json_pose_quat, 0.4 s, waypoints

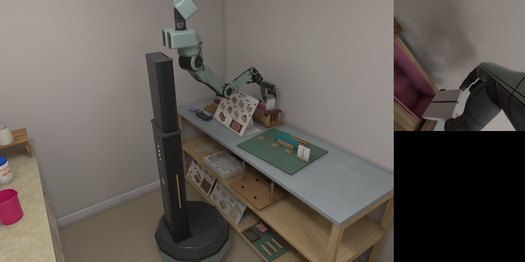R 802 155 216, 2 -48 -87, 100 4 0, 49, tips 20 10 149, 19 102 150, 8 54 76, -14 51 68. Base. Camera -575 -1562 1080, 35 81 -47, 91 -42 -5
{"arm": {"position": [0.802, 0.155, 0.216], "rotation": [0.181, 0.670, 0.699, -0.173], "gripper": 0.049, "thumb": [0.020, 0.010, 0.149], "index": [0.019, 0.102, 0.150], "middle": [0.008, 0.054, 0.076], "ring": [-0.014, 0.051, 0.068]}, "base": [0.000, 0.000, 0.000]}

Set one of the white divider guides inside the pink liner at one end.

{"arm": {"position": [0.803, 0.156, 0.193], "rotation": [0.185, 0.670, 0.698, -0.172], "gripper": 0.033, "thumb": [0.021, 0.027, 0.148], "index": [0.021, 0.086, 0.149], "middle": [0.008, 0.053, 0.077]}}
